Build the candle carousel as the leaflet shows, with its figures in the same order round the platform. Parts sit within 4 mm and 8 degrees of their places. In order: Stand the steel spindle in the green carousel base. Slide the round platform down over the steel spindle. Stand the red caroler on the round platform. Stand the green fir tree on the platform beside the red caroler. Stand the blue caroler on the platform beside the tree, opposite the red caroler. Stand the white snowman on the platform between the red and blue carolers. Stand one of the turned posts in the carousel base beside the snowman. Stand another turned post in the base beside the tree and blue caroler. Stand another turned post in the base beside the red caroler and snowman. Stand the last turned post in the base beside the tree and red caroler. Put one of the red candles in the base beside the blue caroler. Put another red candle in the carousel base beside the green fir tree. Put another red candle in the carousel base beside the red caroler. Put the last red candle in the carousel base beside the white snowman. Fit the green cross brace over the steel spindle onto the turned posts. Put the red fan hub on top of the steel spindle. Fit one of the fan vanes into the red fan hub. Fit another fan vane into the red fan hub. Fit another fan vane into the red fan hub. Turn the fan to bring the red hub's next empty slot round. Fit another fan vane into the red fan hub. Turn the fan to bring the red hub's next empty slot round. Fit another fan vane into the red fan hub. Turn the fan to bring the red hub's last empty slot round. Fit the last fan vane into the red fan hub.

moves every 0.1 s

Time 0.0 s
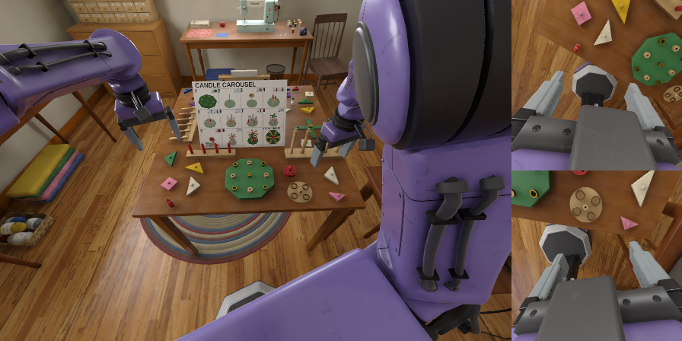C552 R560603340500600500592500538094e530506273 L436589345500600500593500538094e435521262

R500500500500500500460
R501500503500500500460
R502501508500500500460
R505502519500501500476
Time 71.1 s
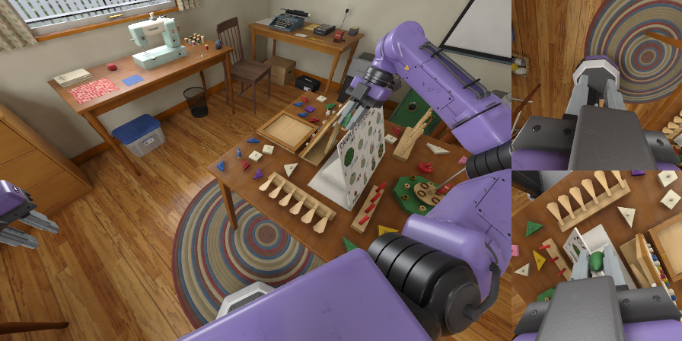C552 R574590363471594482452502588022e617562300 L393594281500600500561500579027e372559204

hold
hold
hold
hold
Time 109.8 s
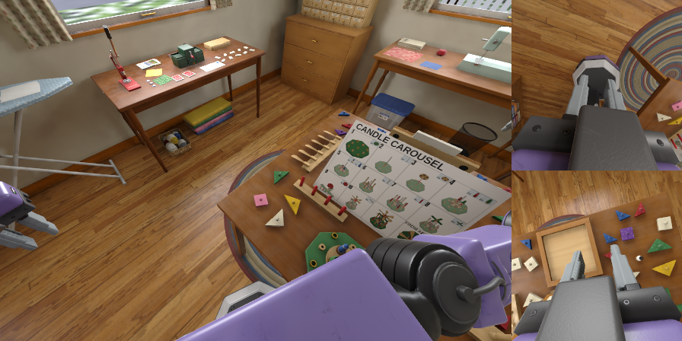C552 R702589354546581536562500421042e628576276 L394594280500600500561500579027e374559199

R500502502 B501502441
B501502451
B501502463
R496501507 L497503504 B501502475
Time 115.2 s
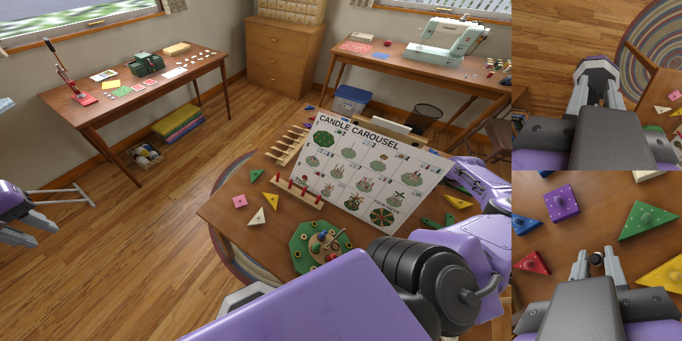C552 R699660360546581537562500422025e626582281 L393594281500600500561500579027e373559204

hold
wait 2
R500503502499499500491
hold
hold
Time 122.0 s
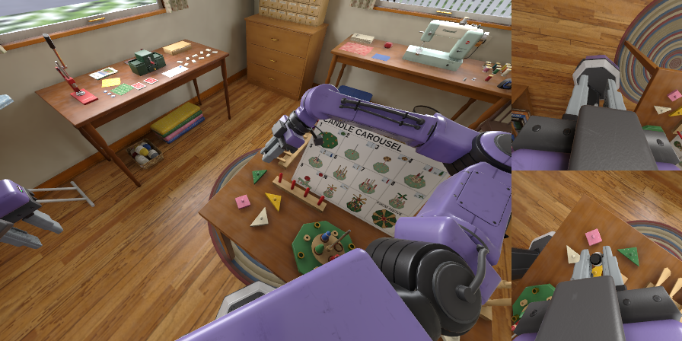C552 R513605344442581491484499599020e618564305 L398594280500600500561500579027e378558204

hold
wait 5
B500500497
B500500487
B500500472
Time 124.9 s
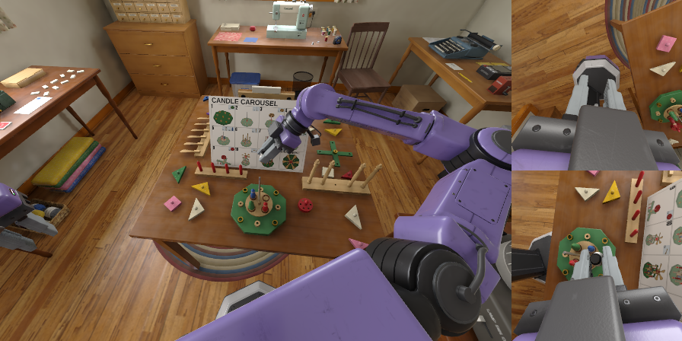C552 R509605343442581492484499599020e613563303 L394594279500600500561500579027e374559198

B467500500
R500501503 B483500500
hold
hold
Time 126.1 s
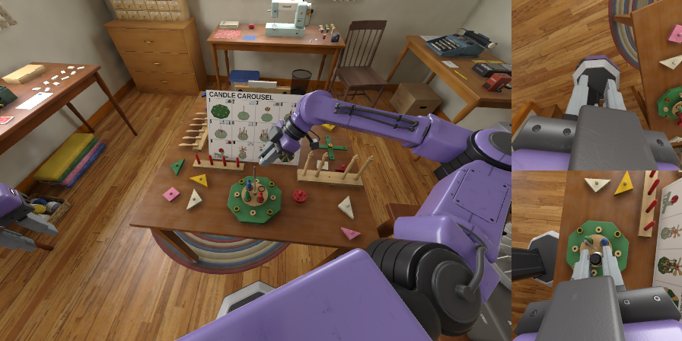C552 R509610343442581491484499599020e613564304 L394594279500600500561500579027e374559200

R502556498
R501561499
R501561499501501500500
R501554500
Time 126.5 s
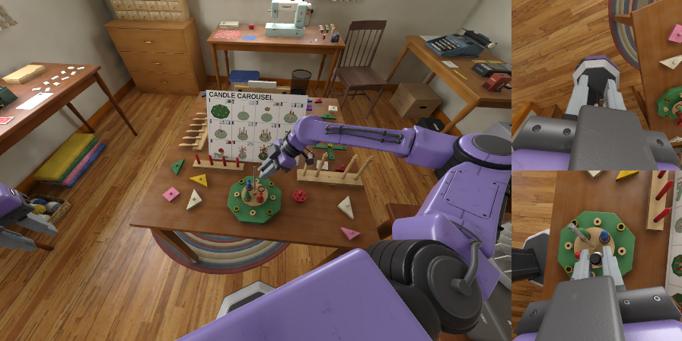C552 R509629342442581491484499599020e612567305 L394594279500600500561500579027e374559200

R501545500
R501533500
R500523500
R500513500
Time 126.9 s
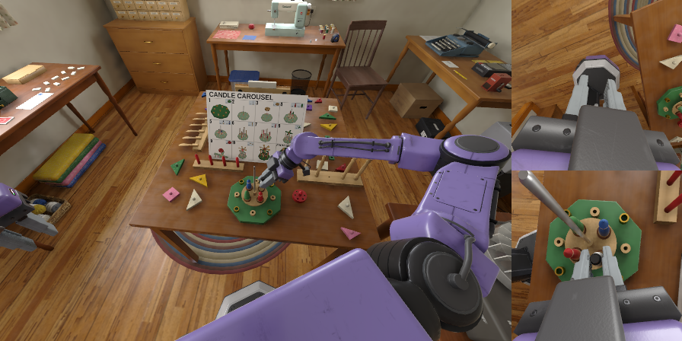C552 R510641342442581492485499599020e611569307 L394594279500600500561500579027e373559200

R500506500
hold
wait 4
R499499500
R499498499
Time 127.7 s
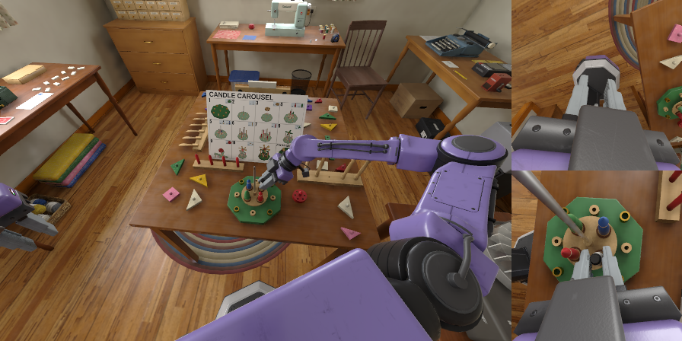C552 R510642342442581492485498599020e610569308 L394594279500600500561500579027e374559200

hold
R499499499
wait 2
R500501500
R500502501500500501500
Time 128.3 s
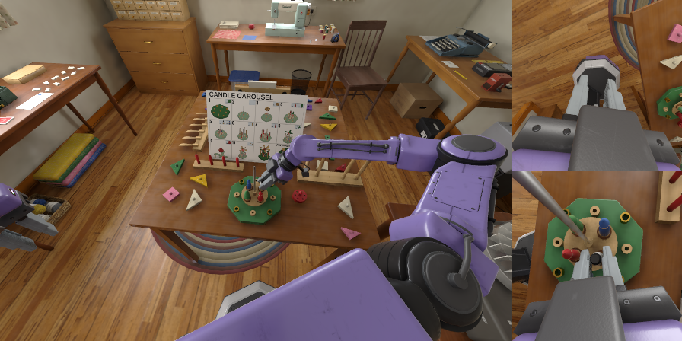C552 R509642342442581492485498599020e610569308 L394594279500600500561500579027e374559200

R500504501
R499506502499500501500
R499507502
R499507502499500501500
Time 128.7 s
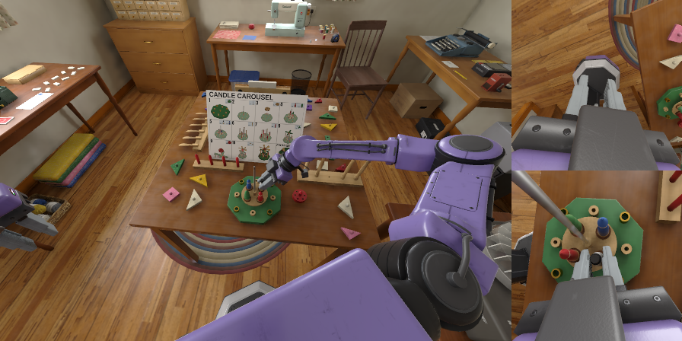C552 R509644343441580492485499599020e610570308 L394594279500600500561500579027e373559200

R499507502
R500507501
R500507501
R500507500
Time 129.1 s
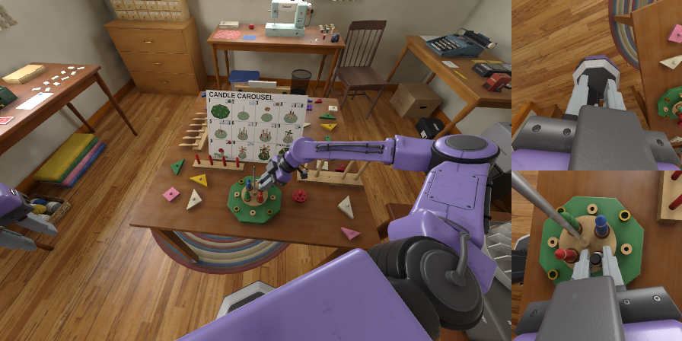C552 R509646343440580492485499599020e609570309 L394594279500600500561500579027e374559200

R500507500
Re500504501
hold
hold
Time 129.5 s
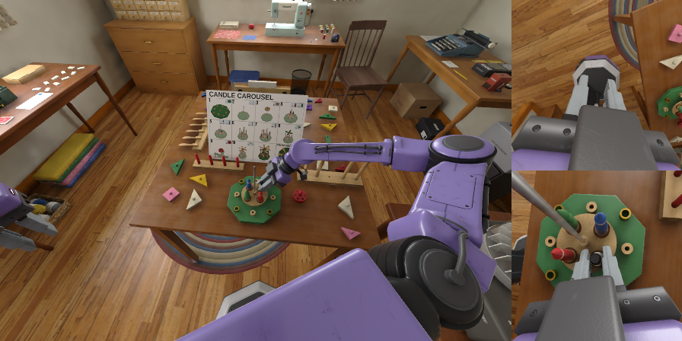C552 R509647343440580492485499599020e609571309 L394594279500600500561500579027e374559200

hold
hold
R500500500500500500510
hold
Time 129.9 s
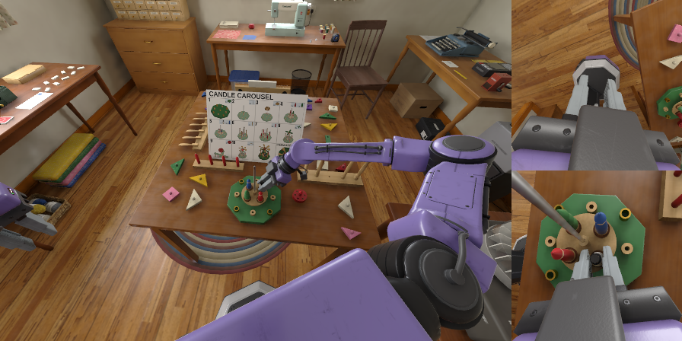C552 R509647343440580492485499599030e609571309 L394593279500600500561500579027e374559200

hold
hold
R500497500
R500492500
R501486501500502499500
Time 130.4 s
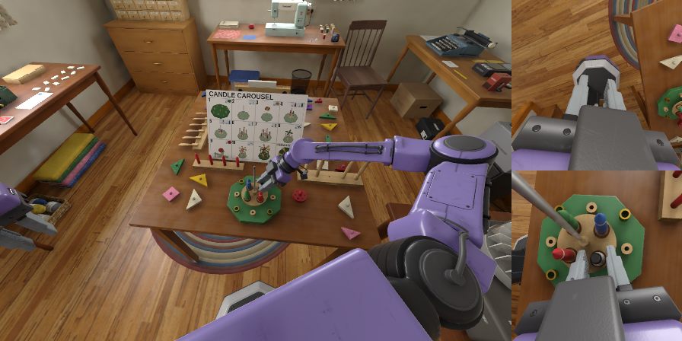C552 R509646343440580492485499599030e609570309 L394593279500600500561500579027e374559200

R502481502500507496500
R505477504500513492500
R510475506500518489500
R516473509500520488500
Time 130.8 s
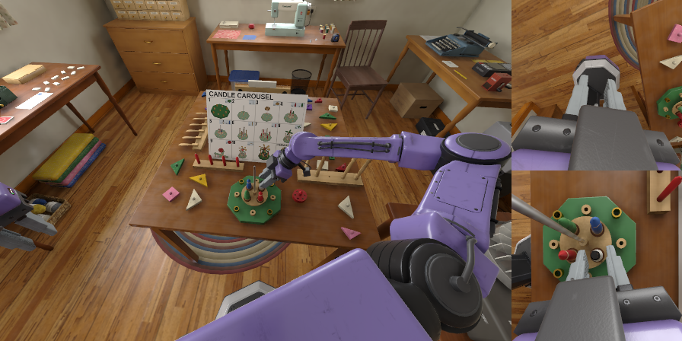C552 R511639344447585499498500600030e610568307 L394593279500600500561500579027e374559200

R522473512500521487500
R527473515499522487500
R533474518498522486500
R539475521497523486500
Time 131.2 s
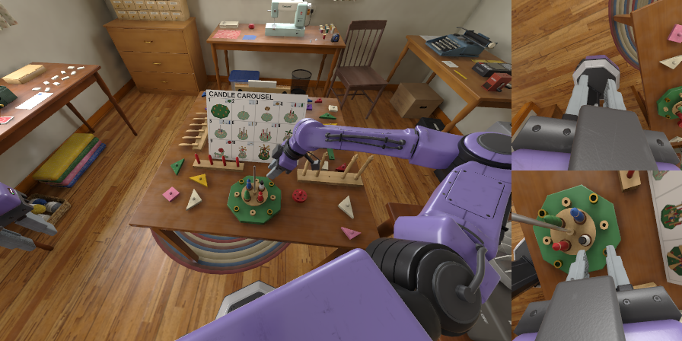C552 R519631349460591509522500598030e613565304 L394593279500600500561500579027e374559200

R545476523496522486500
R551476526495522487500
R557477528494522487500
R560478529493522487500
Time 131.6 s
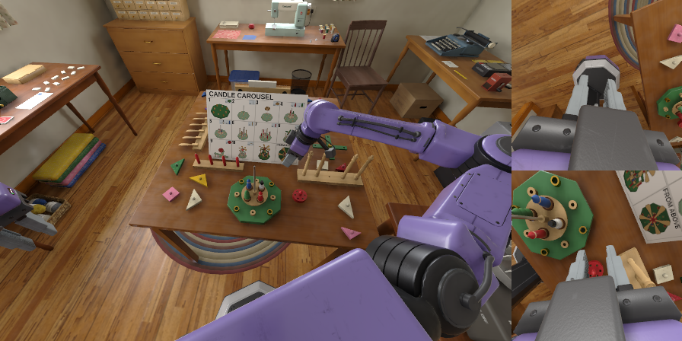C552 R535623357476596512545500590030e616564301 L394593279500600500561500579027e374559200

R558480528493522488500e504501496
R552484524492522488500e499498501
R544489520491522488500
R535494515491521489500
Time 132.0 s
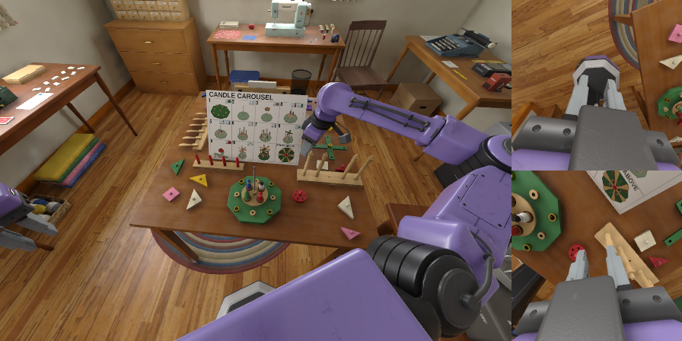C552 R550619364488599509562501578030e616564300 L394594279500600500561500579027e373559200

R524498510492519491500
R516501505493515493508
R509502502495511495500
R504502500496508496500
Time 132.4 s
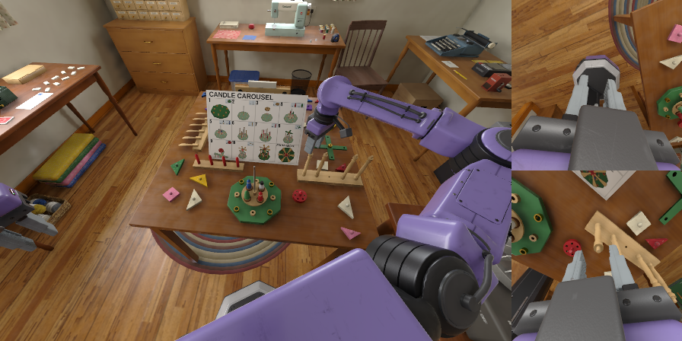C552 R556619366498600502575501566038e614561303 L394594279500600500561500579027e374559200

hold
R500501500
hold
hold
hold
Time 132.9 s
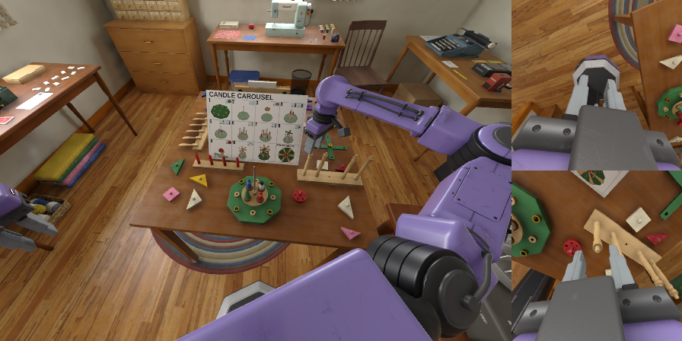C552 R557619366500600500578500562038e613560304 L394594279500600500561500579027e374559200

hold
hold
R500506500
R501514500
R501525500
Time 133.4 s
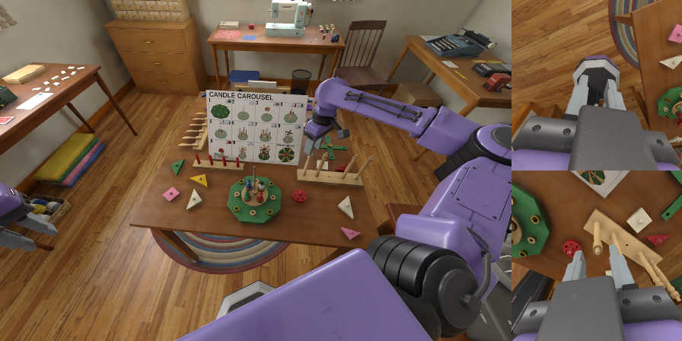C552 R557621366500600500578500563038e613561304 L394594279500600500561500579027e374559200

R501533500
R500532500
R500526500501499500500
hold
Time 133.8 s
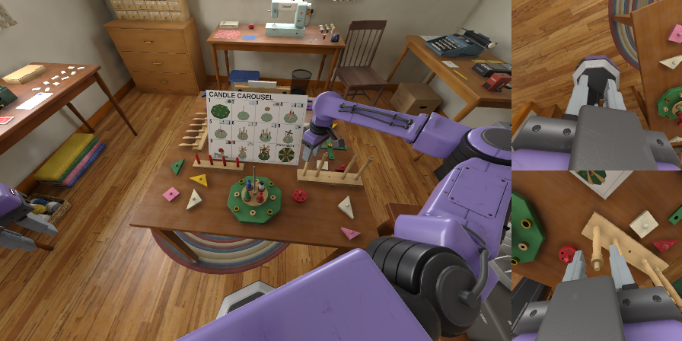C552 R557631366500600500578500563038e612562305 L394594279500600500561500579027e374559200

R500507500
hold
R500501500
hold
R500500500500500500471
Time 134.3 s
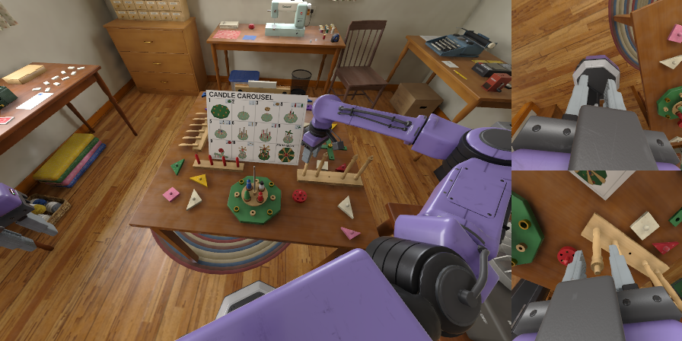C552 R557632366500600500578500563038e612563305 L394594279500600500561500579027e374559200

hold
hold
hold
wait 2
R500495500
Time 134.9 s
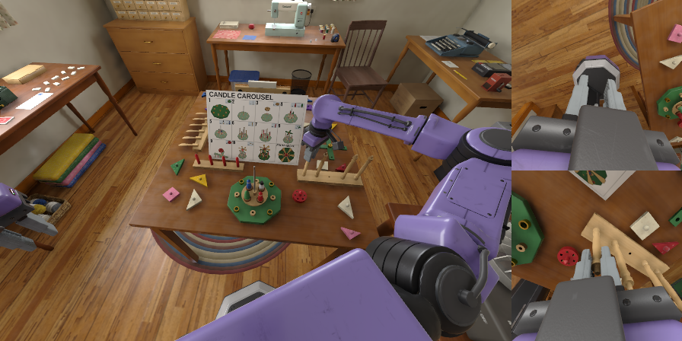C552 R557632366500600500578500563016e612563305 L394594279500600500561500579027e374559200

R499489499
R495484499500502500500
R489482497500504500500
R475484495500505500500
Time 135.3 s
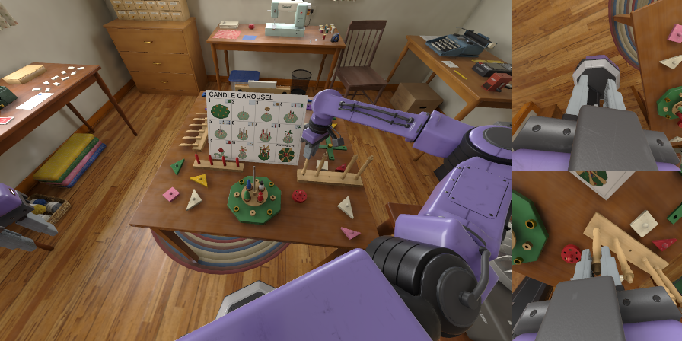C552 R555627366500600501579500561016e612562305 L394594279500600500561500579027e373559200

R460487491500506500500e483489515
R446490489500505500500e475486521
R438492487500505500500
R433494486500505501500
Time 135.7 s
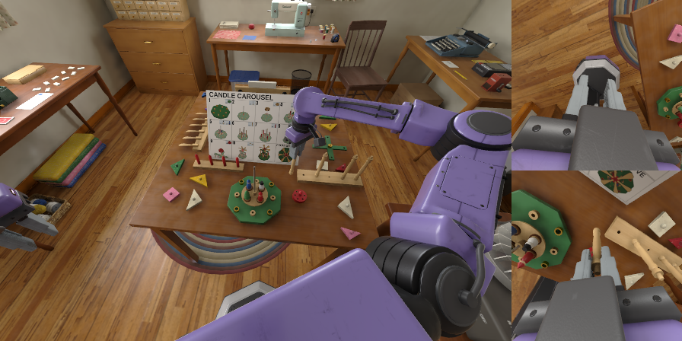C552 R539624363501600500582499557016e605557310 L394594279500600500561500579027e373559200

R432496485500505501500
R432497485500505501500e455484524
R435498485500505501500e454485521
R441498487500505501500e457489518
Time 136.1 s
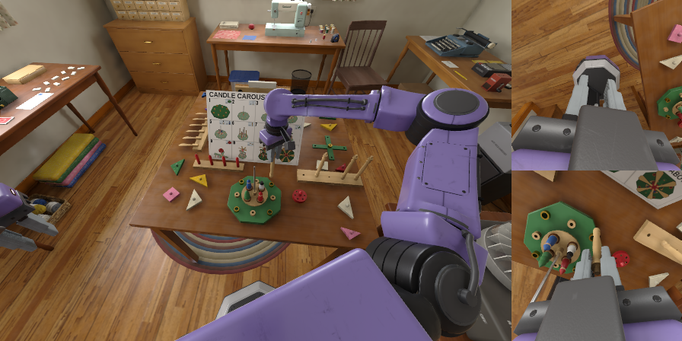C552 R518623358500600500585499552016e592552318 L394594279500600500561500579027e374559200

R450498489500504501500e461491514
R463498492500503501500e472494509
R475499494e480496506
R486499497e489498503
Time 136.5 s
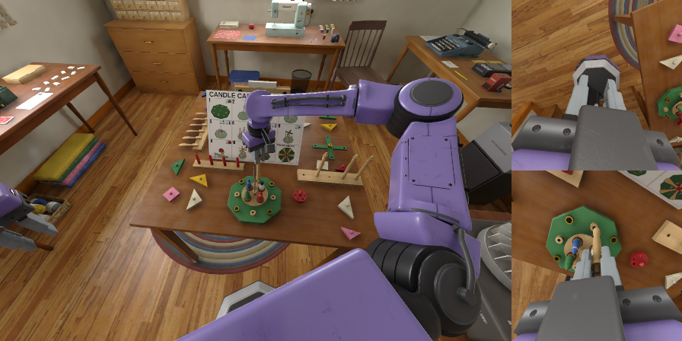C552 R506623356500600500587500549016e582549322 L394594279500600500561500579027e374559200

R493500498500501500500e493499502
R497500500
hold
hold
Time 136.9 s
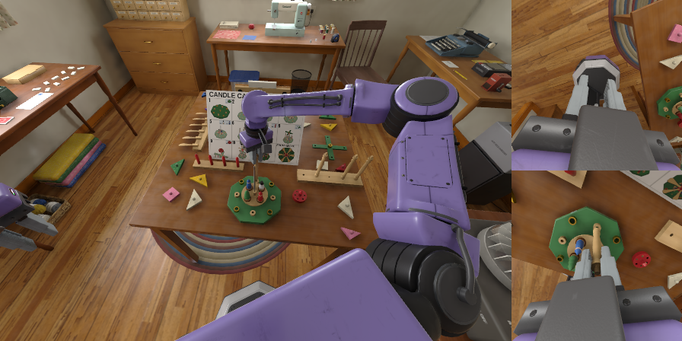C552 R505623356500600500587500548016e580549322 L394594279500600500561500579027e374559200

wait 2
R501501500
R502503500
R502505500501500500500
R502506499
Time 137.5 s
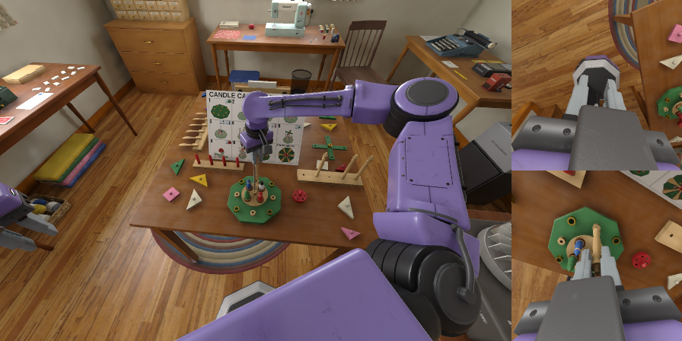C552 R505624356500600501587500548016e580549323 L394594279500600500561500579027e374559200

R501506499
R500507500
R500507500
R500507500
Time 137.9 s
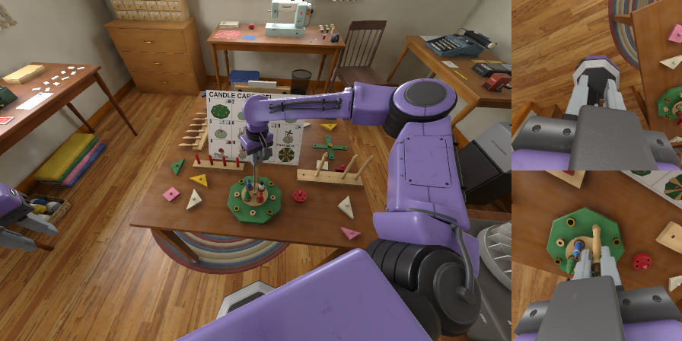C552 R505626356500600501587499548016e580550323 L394594279500600500561500579027e374559200

R500507500
R500507500
R500506500
R500506500
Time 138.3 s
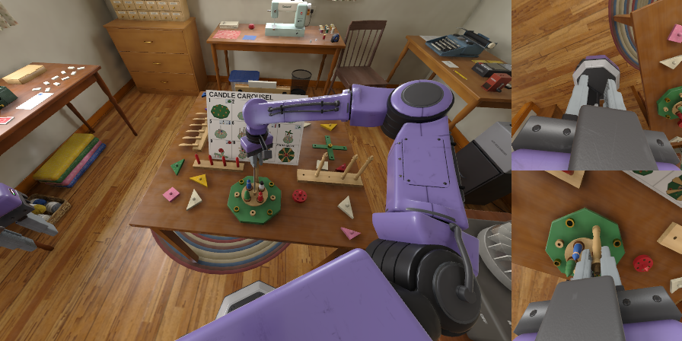C552 R505628356500600501587499548016e580550323 L394594279500600500561500579027e374559200

hold
hold
hold
R500500500
hold
